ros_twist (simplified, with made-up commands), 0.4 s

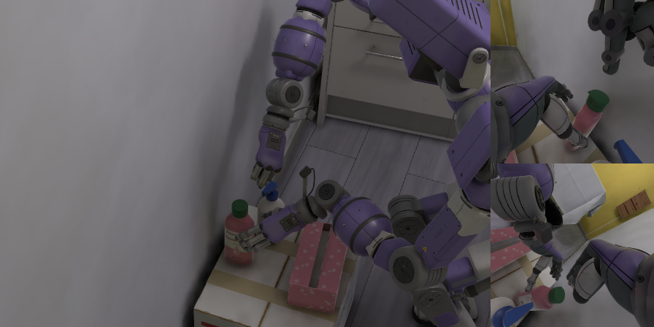R 547 -108 563, 33 5 -94, 8 99 9, 0, tips 21 44 80, 17 47 124, 6 44 75, -10 40 66. L 562 -82 438, 51 -50 -71, -70 -71 0, 85, tips 15 4 125, 21 -97 126, 4 -96 125, -12 -97 122. Camera 710 1242 1953, -7 -71 -70, -100 7 2

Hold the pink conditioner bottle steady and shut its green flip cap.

right_twist: {linear: {x: -0.020, y: 0.000, z: 0.006}, angular: {x: 0.00, y: 0.00, z: 0.00}}
right_gripper: {position: 0.001}
right_thumb: {thumb_x: 0.000, thumb_y: 0.000, thumb_z: 0.000}
right_index: {index_x: 0.000, index_y: 0.000, index_z: 0.000}
right_middle: {middle_x: 0.000, middle_y: 0.000, middle_z: 0.000}
right_ring: {ring_x: 0.000, ring_y: 0.000, ring_z: 0.000}
left_twist: {linear: {x: -0.025, y: 0.024, z: 0.034}, angular: {x: 0.00, y: 0.00, z: 0.00}}
left_gripper: {position: 0.085}
left_thumb: {thumb_x: 0.000, thumb_y: 0.000, thumb_z: 0.000}
left_index: {index_x: 0.000, index_y: 0.000, index_z: 0.000}
left_middle: {middle_x: 0.000, middle_y: 0.000, middle_z: 0.000}
left_ring: {ring_x: 0.000, ring_y: 0.000, ring_z: 0.000}
